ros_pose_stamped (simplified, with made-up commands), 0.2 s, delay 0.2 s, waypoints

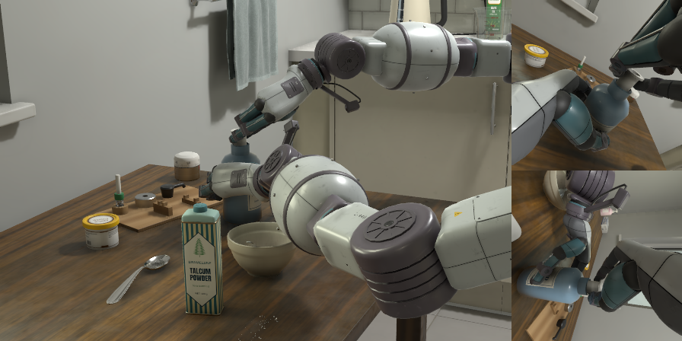R 731 -551 183, 70 -35 -62, 50 86 7, 10, tips 22 37 153, 23 79 154, 9 56 78. L 735 -550 68, -11 -86 -49, -99 12 1, 73, tips 21 -12 153, 30 -104 154, 6 -106 154. Base. Camera 731 1072 585, -2 -96 -28, -100 2 -3
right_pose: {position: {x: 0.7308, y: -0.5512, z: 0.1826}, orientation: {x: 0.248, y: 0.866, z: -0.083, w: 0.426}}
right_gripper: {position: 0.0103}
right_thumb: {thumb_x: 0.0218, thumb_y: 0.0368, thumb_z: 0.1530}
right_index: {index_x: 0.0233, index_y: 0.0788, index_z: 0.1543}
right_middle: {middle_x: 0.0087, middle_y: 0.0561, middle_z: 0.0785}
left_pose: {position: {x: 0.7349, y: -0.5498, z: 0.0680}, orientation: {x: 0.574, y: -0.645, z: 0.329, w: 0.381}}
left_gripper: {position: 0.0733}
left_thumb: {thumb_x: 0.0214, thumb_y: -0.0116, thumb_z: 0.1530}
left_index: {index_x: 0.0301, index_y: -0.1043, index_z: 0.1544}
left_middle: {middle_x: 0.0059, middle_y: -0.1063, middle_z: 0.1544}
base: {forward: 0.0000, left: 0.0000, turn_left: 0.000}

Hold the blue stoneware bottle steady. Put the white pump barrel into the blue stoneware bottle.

right_pose: {position: {x: 0.7302, y: -0.5519, z: 0.1791}, orientation: {x: 0.248, y: 0.866, z: -0.083, w: 0.425}}
right_gripper: {position: 0.0000}
right_thumb: {thumb_x: 0.0224, thumb_y: 0.0440, thumb_z: 0.1515}
right_index: {index_x: 0.0244, index_y: 0.0725, index_z: 0.1535}
right_middle: {middle_x: 0.0087, middle_y: 0.0562, middle_z: 0.0784}
left_pose: {position: {x: 0.7349, y: -0.5495, z: 0.0683}, orientation: {x: 0.574, y: -0.647, z: 0.328, w: 0.381}}
left_gripper: {position: 0.0595}
left_thumb: {thumb_x: 0.0225, thumb_y: -0.0298, thumb_z: 0.1514}
left_index: {index_x: 0.0298, index_y: -0.0932, index_z: 0.1538}
left_middle: {middle_x: 0.0060, middle_y: -0.0990, middle_z: 0.1537}
base: {forward: 0.0002, left: -0.0003, turn_left: 0.000}
